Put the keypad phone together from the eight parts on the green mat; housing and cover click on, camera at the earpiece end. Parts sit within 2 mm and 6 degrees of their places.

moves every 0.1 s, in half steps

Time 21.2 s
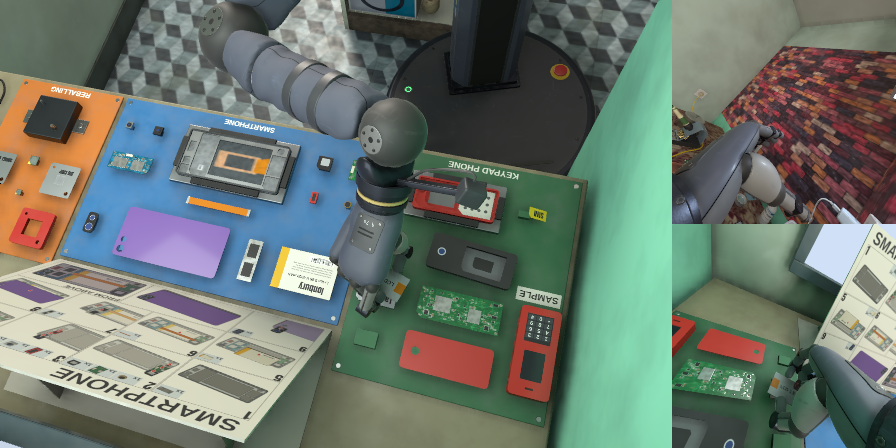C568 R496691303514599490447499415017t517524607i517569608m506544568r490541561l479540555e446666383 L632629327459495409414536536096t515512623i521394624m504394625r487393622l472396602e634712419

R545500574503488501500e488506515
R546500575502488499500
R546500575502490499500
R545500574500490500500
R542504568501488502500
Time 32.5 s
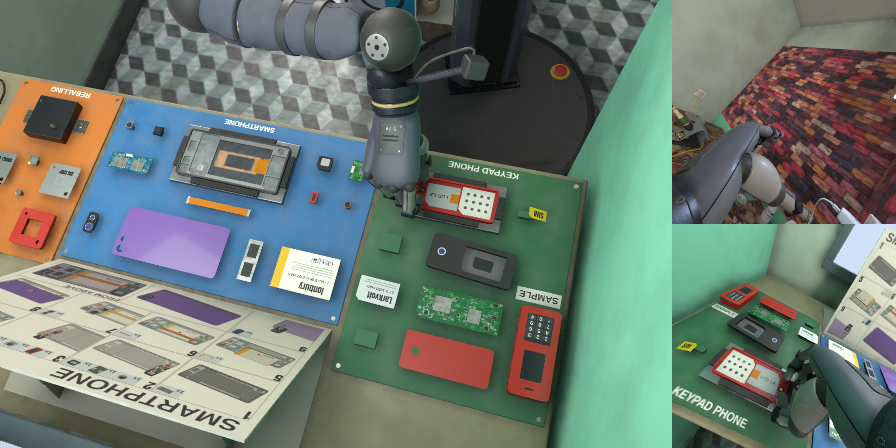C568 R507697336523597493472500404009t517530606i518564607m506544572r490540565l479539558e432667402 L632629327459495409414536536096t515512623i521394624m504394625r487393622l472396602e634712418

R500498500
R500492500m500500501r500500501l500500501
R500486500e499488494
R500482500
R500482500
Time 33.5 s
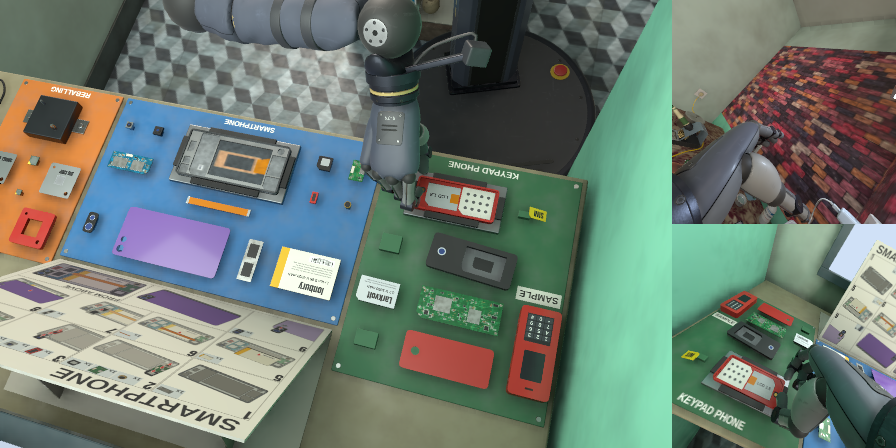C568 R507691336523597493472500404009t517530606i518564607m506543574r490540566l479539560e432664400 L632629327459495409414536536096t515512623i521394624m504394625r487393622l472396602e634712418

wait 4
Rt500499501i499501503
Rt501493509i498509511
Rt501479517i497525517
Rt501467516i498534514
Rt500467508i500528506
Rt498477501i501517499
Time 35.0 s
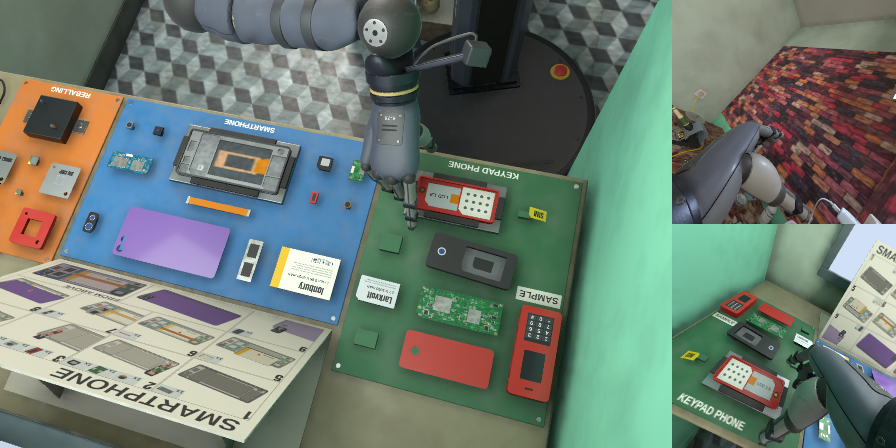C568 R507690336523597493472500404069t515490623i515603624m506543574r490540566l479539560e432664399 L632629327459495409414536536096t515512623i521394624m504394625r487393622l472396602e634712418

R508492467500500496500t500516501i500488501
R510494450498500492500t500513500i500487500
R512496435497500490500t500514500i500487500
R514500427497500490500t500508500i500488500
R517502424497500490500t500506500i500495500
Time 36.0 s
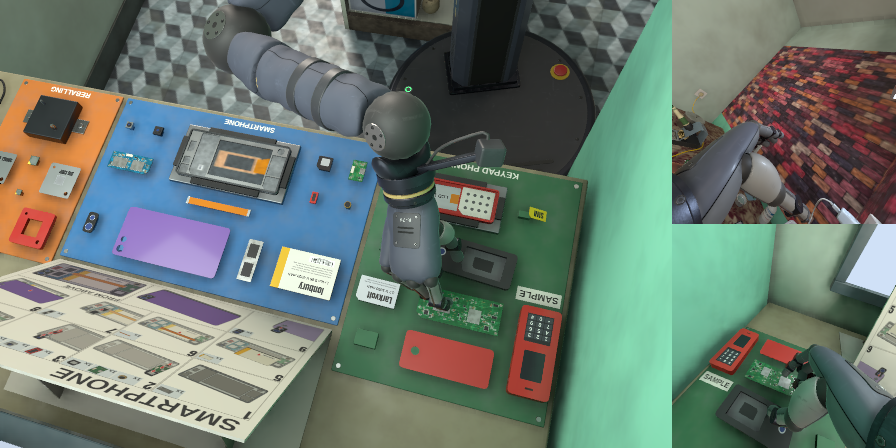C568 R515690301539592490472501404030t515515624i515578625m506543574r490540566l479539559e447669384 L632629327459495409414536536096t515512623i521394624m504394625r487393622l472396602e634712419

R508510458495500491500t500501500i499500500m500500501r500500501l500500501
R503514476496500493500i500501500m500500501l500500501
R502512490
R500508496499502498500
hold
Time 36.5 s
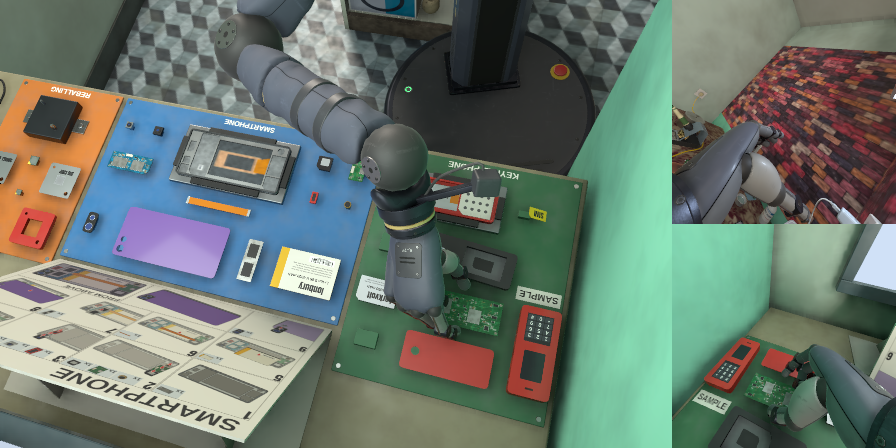C568 R516692294544589488472500404029t515516624i515578625m506543575r490540566l479539560e450671382 L632629327459495409414536536096t515512623i521394624m504394625r487393622l472396602e634712419

hold
R501500502
hold
hold
hold
R500506500
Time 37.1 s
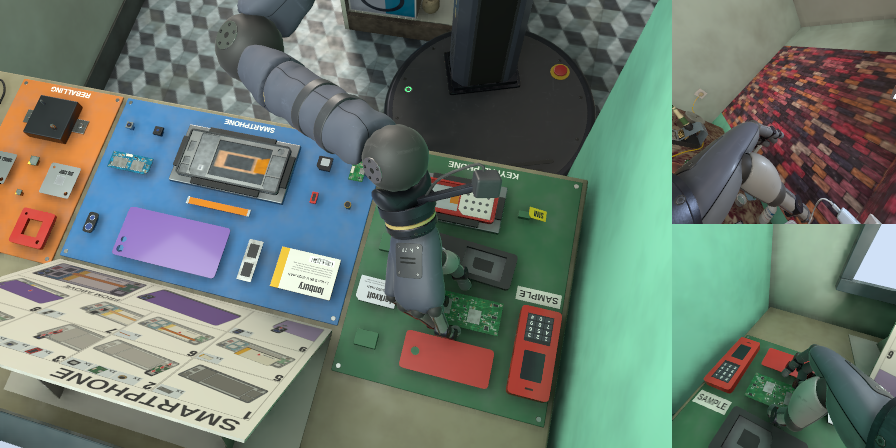C568 R516693294544589487472500404029t515516624i515578625m506543575r490540567l479539560e450672383 L632629327459495409414536536096t515512623i521394624m504394625r487393622l472396602e634712419

R500514500
R500516500
R500516500
R500510500
R500506500
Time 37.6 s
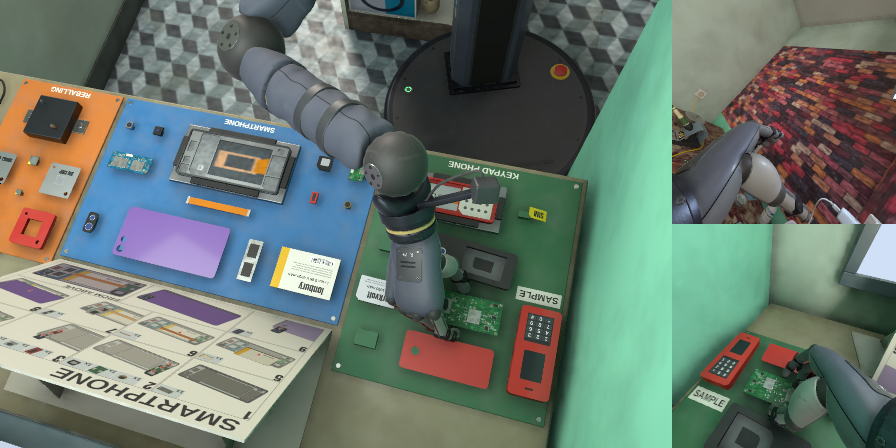C568 R516696294544589487472500404029t515516624i515578625m506543575r490540567l479539560e450673383 L632629327459495409414536536096t515512623i521394624m504394625r487393622l472396602e634712419

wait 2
Rt500504500i500496500
Rt500505500i500495500
hold
Rt500501500i500498500
Rt500503499i500496499m500500499r500500499l500500499
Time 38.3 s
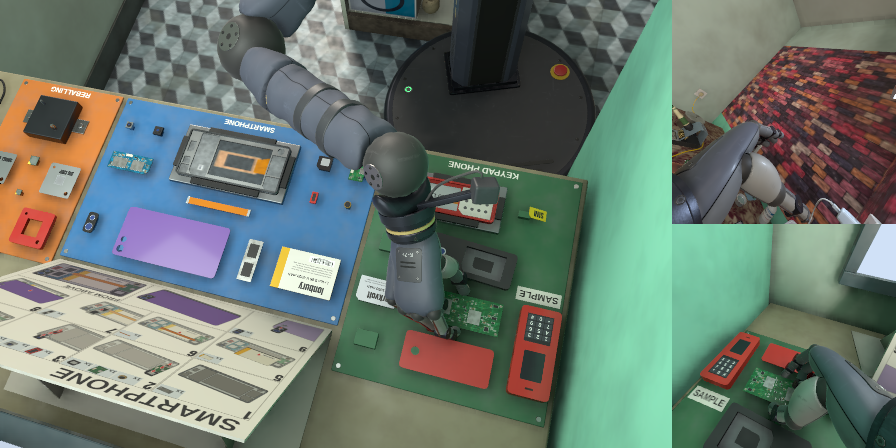C568 R516697294544589487472500404025t515519624i515575626m506543574r490540567l479539560e450673384 L632629327459495409414536536096t515512623i521394624m504394625r487393622l472396602e634712419

Rt500508499i500491499m500500497r500500497l501500497
hold
Rt500509499m500500497r500500497
Rt500508499m500500497r500500497l501500497
Rt500505499i501495499m500500497
Ri501496499m500500497r500500497l500500498
Rr499501498l500501499
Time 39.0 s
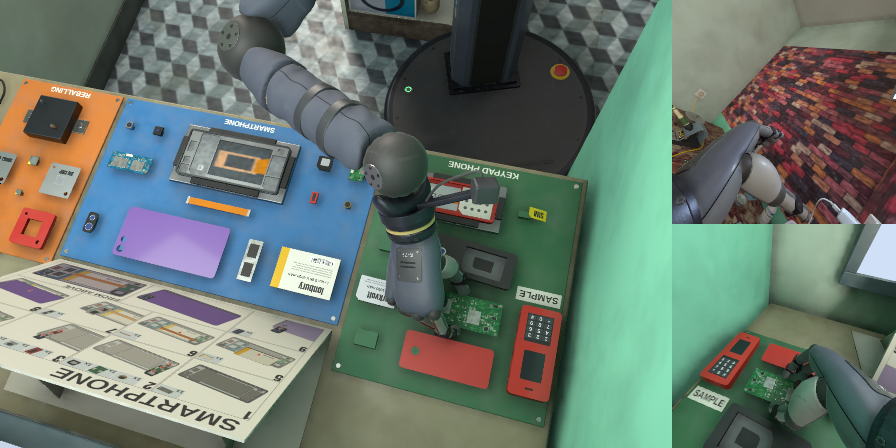C568 R516697294544589487472500404024t515519624i515574625m506544569r491540561l479539555e450673384 L632629327459495409414536536096t515512623i521394624m504394625r487393622l472396602e634712419

R500496500
R500490500
R501478502
R501470506i500493499
R501466524t500507499m500501499r500501499
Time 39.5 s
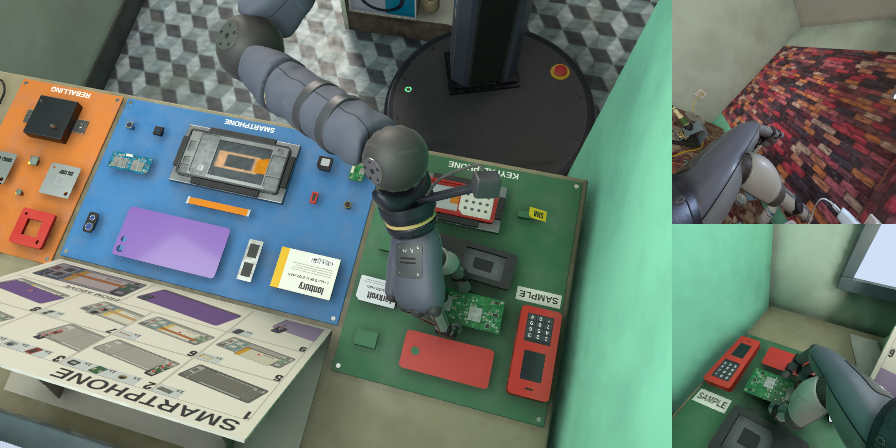C568 R516693294544589487472500404024t515520624i515574625m506543568r490541560l479540554e450672383 L632629327459495409414536536096t515512623i521394624m504394625r487393622l472396602e634712419

R501468545i501492499m500501498l500501499
R502478560i501493499r500501498
R503490566t500506499i501494499
R504496568500498500500i501493499r500500499e468492530
R502500569t501508499i501492499
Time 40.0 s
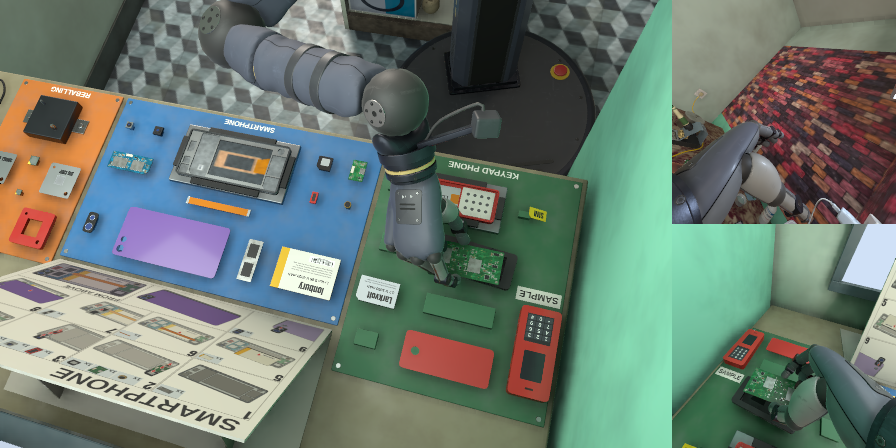C568 R517688310543589487472500404024t515520624i515573625m506544566r490542558l478541553e443670389 L632629327459495409414536536096t515512623i521394624m504394625r487393622l472396602e634712419

R502500569t501509499m500500499r500501499l500500499
R504502568t500506499i500494499
R503506566t500504500i500496500m500500501r500500501l501500500
R502510560l501499502
R501514546m500499502r500499502
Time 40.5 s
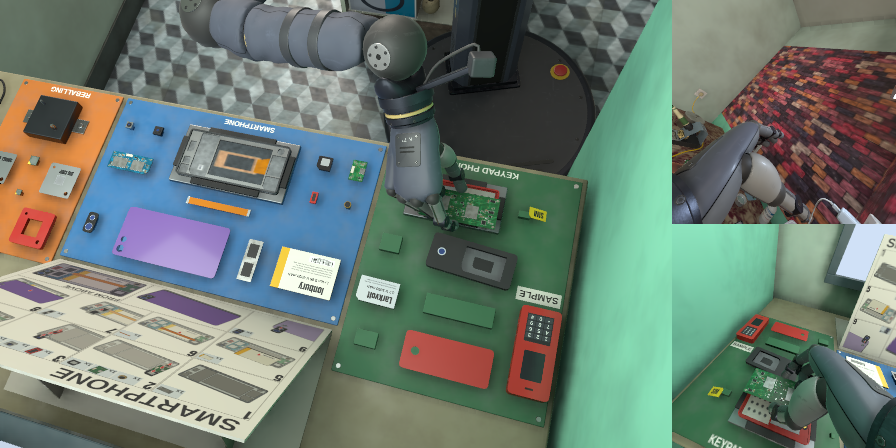C568 R517689328543589487472500404025t515519624i515574626m506544566r490542559l479541553e436670398 L632629327459495409414536536096t515512623i521394624m504394625r487393622l472396602e634712419

R501518529i501495499
R501518515
R501516506
R501510502
R500506500
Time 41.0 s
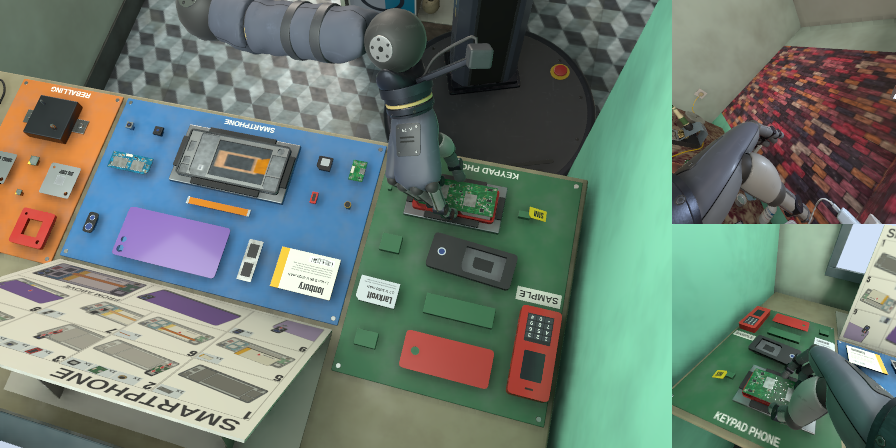C568 R518693333543589487472500404024t515519625i515573625m506544567r490542560l479540554e435671401 L632629327459495409414536536096t515512623i521394624m504394625r487393622l472396602e634712419

hold
hold
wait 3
R499498498500502500500
hold
R502500499500502500500
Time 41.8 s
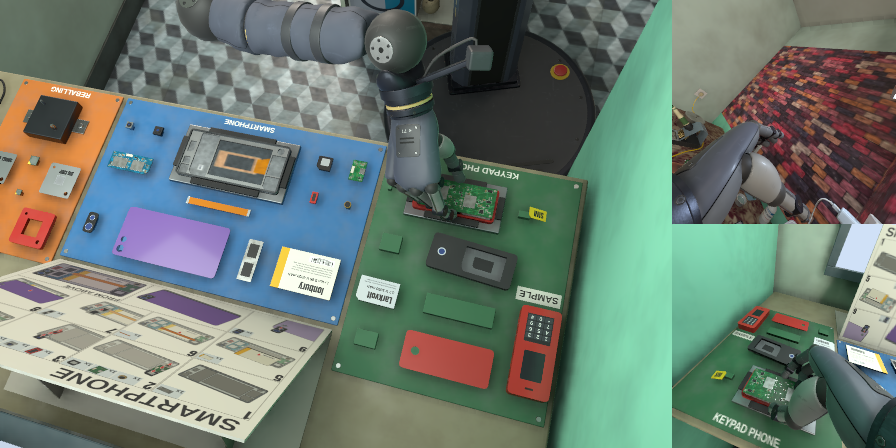C568 R517693332543589487471500404024t515519625i515573625m506544567r490542560l479540554e435671401 L632629327459495409414536536096t515512623i521394624m504394625r487393622l472396602e634712419

hold
Rt501505499m500500501r500500501
hold
hold
R498500501
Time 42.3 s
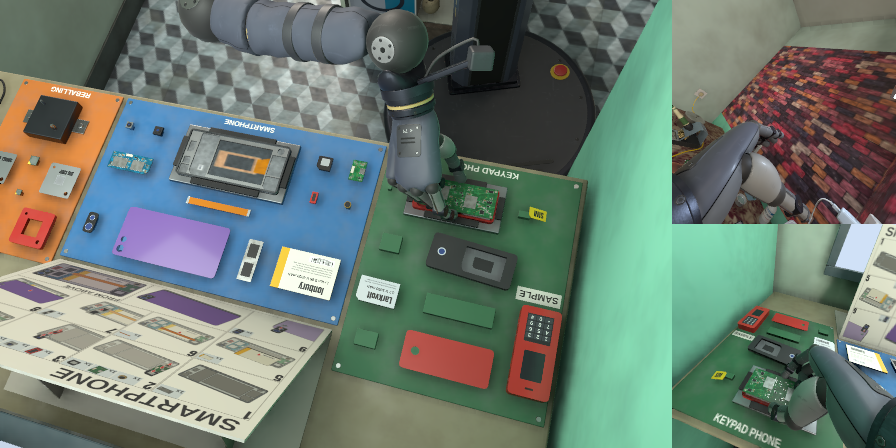C568 R518693332543589487471500404024t515519624i515573625m506544568r490542561l479540554e435671401 L632629327459495409414536536096t515512623i521394624m504394625r487393622l472396602e634712419

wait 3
Rt500503500i500498500
Rt499500500i500499500
Rt500498500i500502500
Rt500497500i500503500
hold
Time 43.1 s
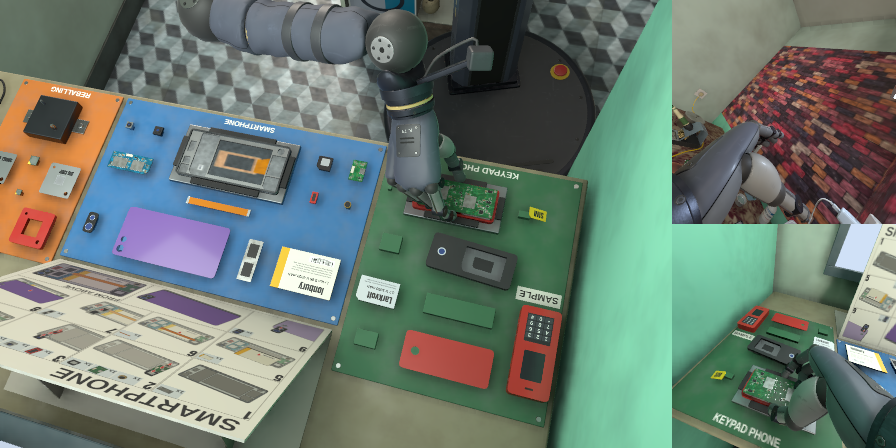C568 R517693332543589487471500404027t515517624i515575626m506544568r490542561l479540554e435671401 L632629327459495409414536536096t515512623i521394624m504394625r487393622l472396602e634712419

Ri500502500m500500501r500500501l500500501
Rm500500503r500500502l500500502
Rm500500505
Rr500500502l500500502
Rm500500503r500500502l500500502
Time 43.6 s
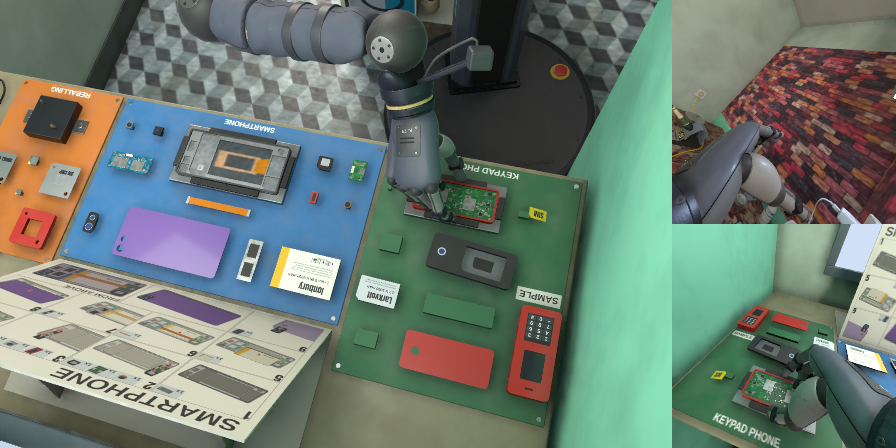C568 R517693332543589487471500404029t515516624i515577626m506543573r490542563l478540557e435671401 L632629327459495409414536536096t515512623i521394624m504394625r487393622l472396602e634712419

hold
Rm500500501r500500502l500500502
Rr500499501
Rr500499501
Rr500499501l501499501
R500496500t500496500i500504500
R500490500
R502484495t500497500
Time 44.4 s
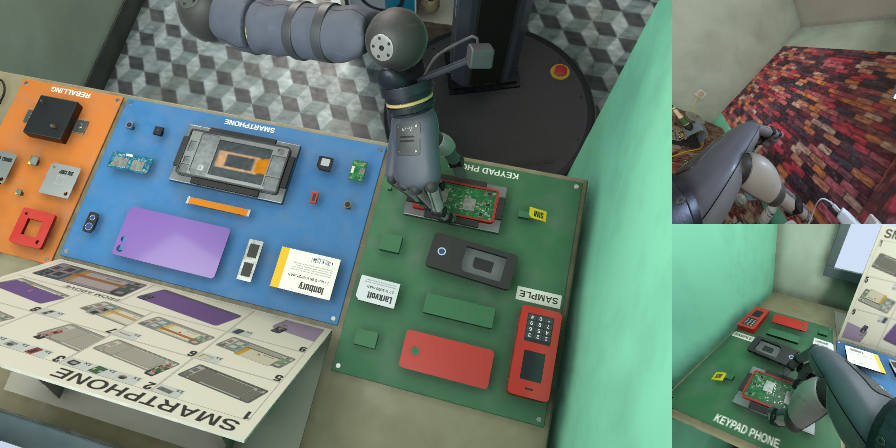C568 R517692332543589487471500404033t515513624i515580626m506543574r490540566l479539560e435671401 L632629327459495409414536536096t515512623i521394624m504394625r487393622l472396602e634712419

R504480482500502500500
R506482468500504500500
R508490455
R509496448500504500500
R509498448e525502469
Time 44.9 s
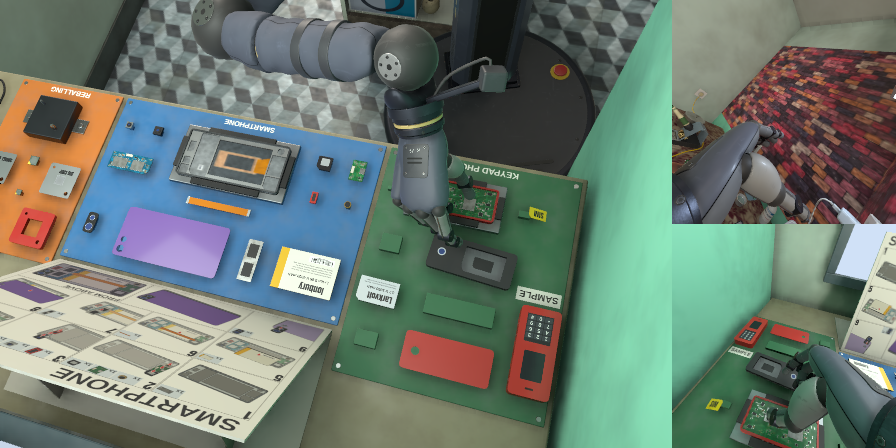C568 R519689321543589486468500405035t515513624i515581626m506543574r490540566l479539560e440672394 L632629327459495409414536536096t515512623i521394624m504394625r487393622l472396602e634712419

R507502449500504500500e523498470
R508508451500504500500
R508512458498504501500
R506516472498504501500
R502516486
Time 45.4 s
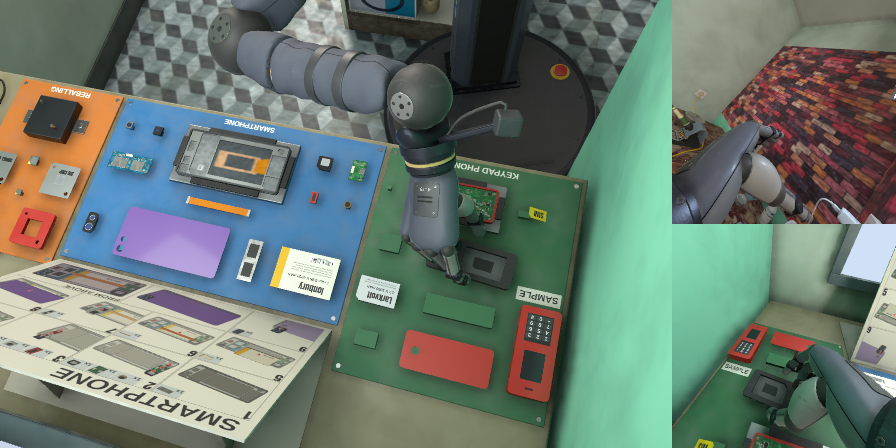C568 R521692311542589484465500406035t515513624i515581626m506543574r490540566l479539560e446673387 L632629327459495409414536536096t515512623i521394624m504394625r487393622l472396602e634712419

R500512496
R500506500
R500502500
hold
R500500500
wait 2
R500506500
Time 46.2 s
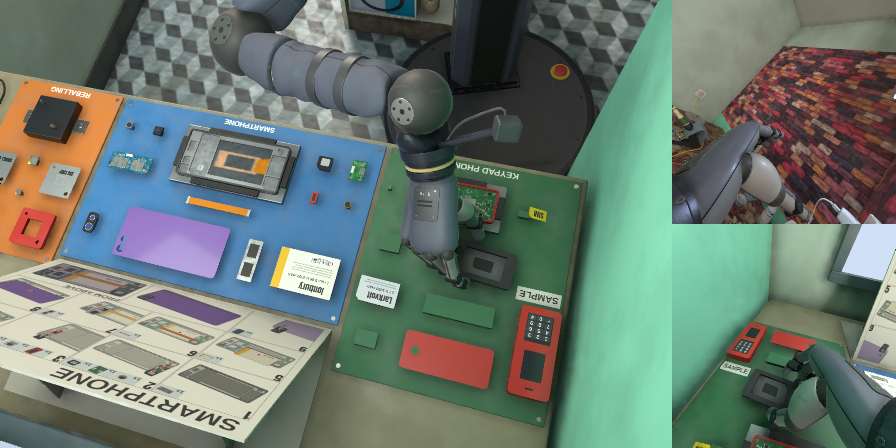C568 R521693310542589484465500406035t515513624i515581626m506543574r490540566l479539560e447674387 L632629327459495409414536536096t515512623i521394624m504394625r487393622l472396602e634712419

R500514500
R500512500
R501508502
hold
hold
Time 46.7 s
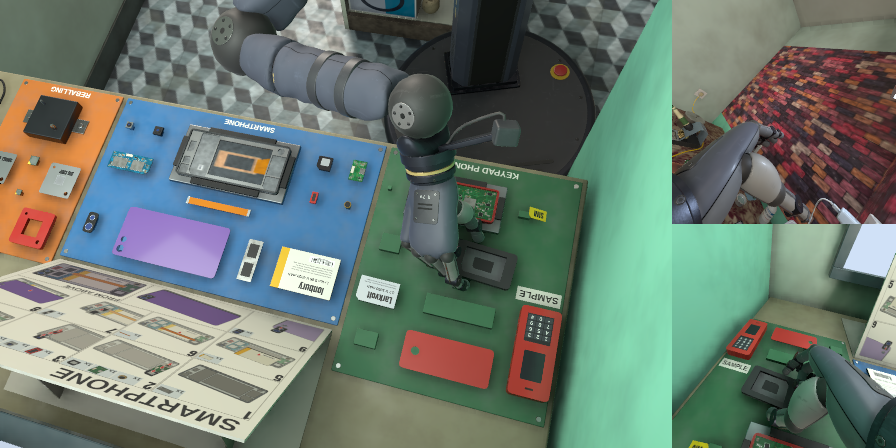C568 R521696310542589484465500406035t515513624i515581626m506543574r490540566l479539560e447675388 L632629327459495409414536536096t515512623i521394624m504394625r487393622l472396602e634712419

hold
Rt500506500i500495500
hold
Ri500495500
Rt500501500i500499500
Rt500504499i500494499m500500499r500500499l500500499
Rt501508499i501490499m500500497r500500497l500500497
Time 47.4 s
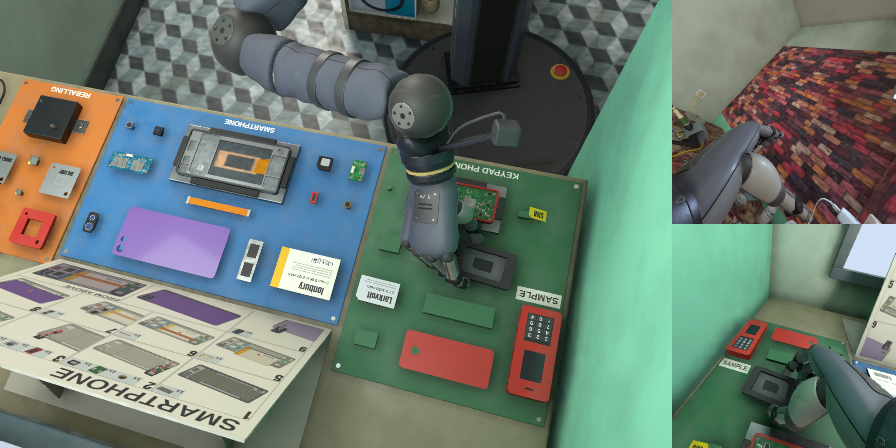C568 R521696310542589484465500406029t515516624i515577625m506543573r490540565l479539559e447675388 L632629327459495409414536536096t515512623i521394624m504394625r487393622l472396602e634712419

Ri501491499
Rt501509499i501491499m500500497r500500497l501500497
Rt501510499m500500497r500500497l501501497
Rm500500497
Rm500500497r500500497l500500498
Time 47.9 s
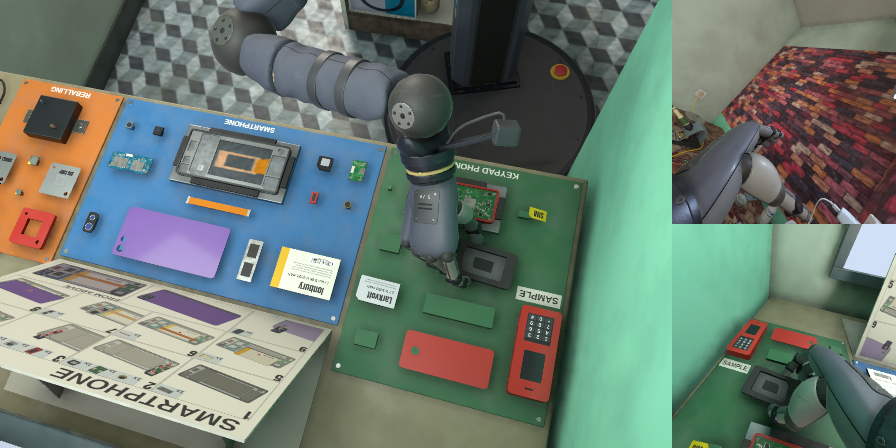C568 R521696310542589484465500406028t515517624i515576625m506544568r491540561l479540555e447675388 L632629327459495409414536536096t515512623i521394624m504394625r487393622l472396602e634712419

R500498500t500509499m500500497r500500497l500500498
R500492500
R498484501m500500497r499501498l500501498
R499476503500498500500
R497472515
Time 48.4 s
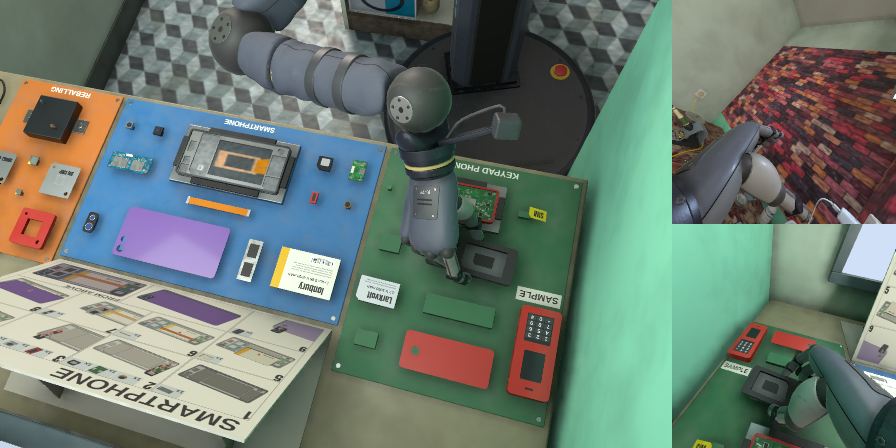C568 R521692311542589484466500406028t515517624i515576625m506544564r490541558l479541552e446674388 L632629327459495409414536536096t515512623i521394624m504394625r487393622l472396602e634712419

R493470535500496500500m500501498r500501499l500501499
R492478549
R491490556501496502500
R492498558501496502500r500501499
R492504558501496502500
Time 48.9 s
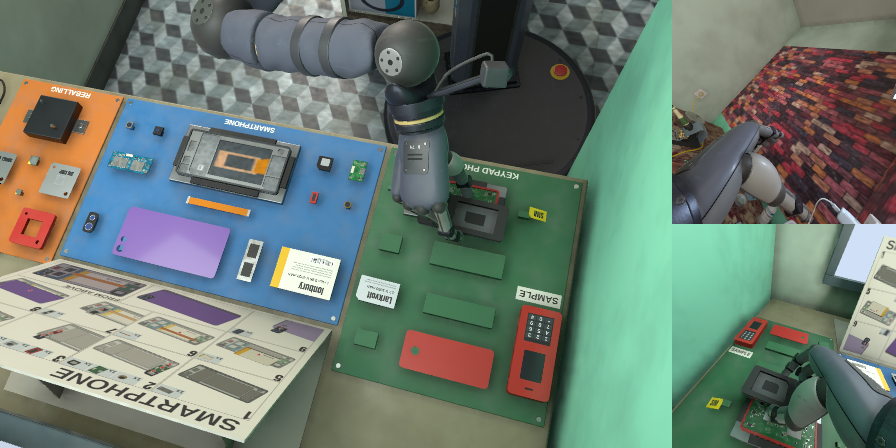C568 R519688324542590486469500405028t515517624i515576625m506545563r490542557l478541551e440672393 L632629327459495409414536536096t515512623i521394624m504394625r487393622l472396602e634712419

R492510549501496502500
R494516537502496499500
R497516524502496499500e485492519
R498514510
R499512503
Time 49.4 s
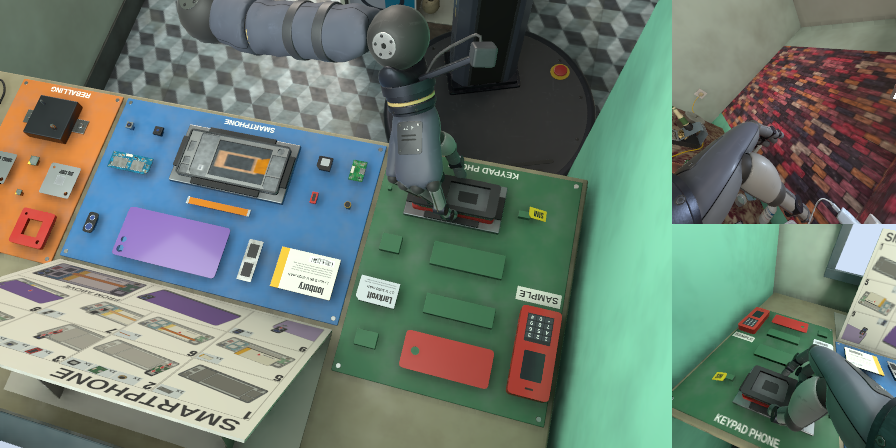C568 R518692332542590488472500404028t515517624i515576625m506545563r490542556l478542551e435670400 L632629327459495409414536536096t515512623i521394624m504394625r487393622l472396602e634712419

R500508500
R500502500
hold
hold
R500500500
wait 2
R500502500501500502500
R501504502500498504500
hold
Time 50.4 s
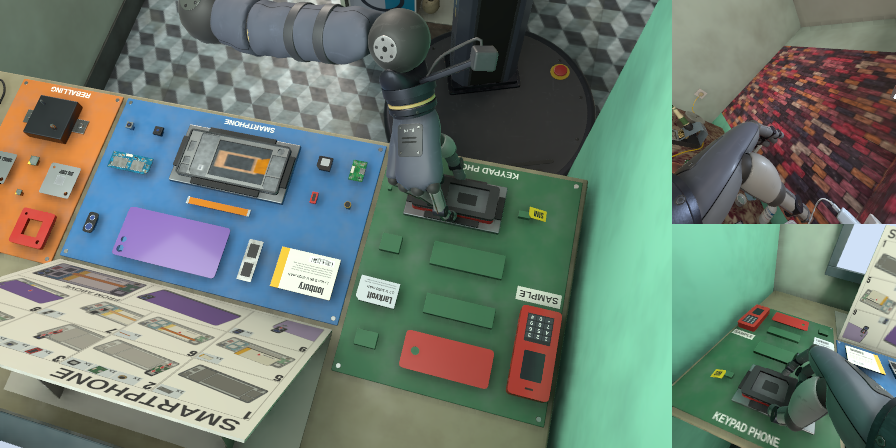C568 R518693333541591488472500404028t515517624i515576625m506545563r490542556l478542551e435671400 L632629327459495409414536536096t515512623i521394624m504394625r487393622l472396602e634712419

hold
hold
Rt500505500i500496500
Rt500499500i500499500
Rt500498500i500501500
Rt500497500i500503500
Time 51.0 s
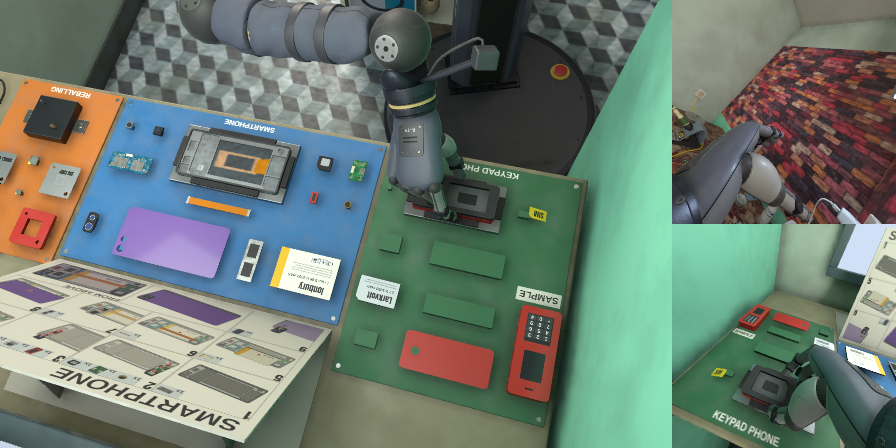C568 R518693333540591488472500404031t515515625i515577626m506545563r490542556l478542551e436671400 L632629327459495409414536536096t515512623i521394624m504394625r487393622l472396602e634712419

Rt500497500i500504500
hold
Rm500499505r500498503l500499503
Rm500500506r500498506
R500498500m500500506r500500505
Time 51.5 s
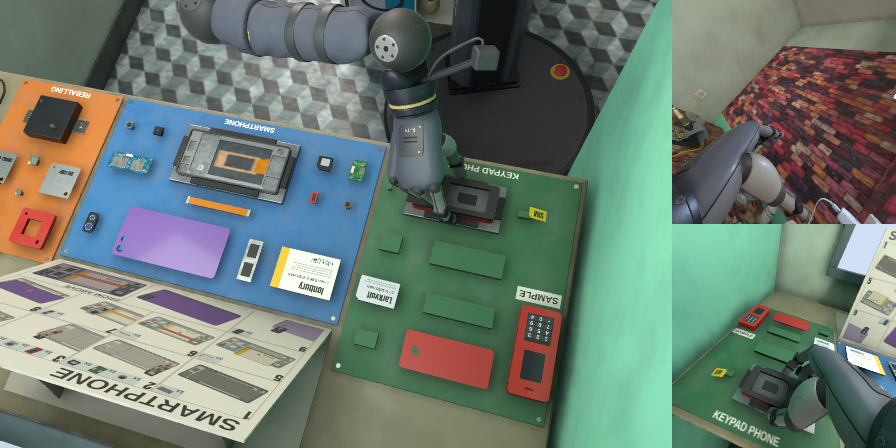C568 R518693333540591488472500404035t514513625i515581626m506544567r490540559l478541553e436671400 L632629327459495409414536536096t515512623i521394624m504394625r487393622l472396602e634712419

R500494500m500500506r500500503l501498503
R500490500m500499505r500500502l501498503
R500490500m500499504r500500502l501499503
R500494500m500500502r500500502
Rr500500502l500500502
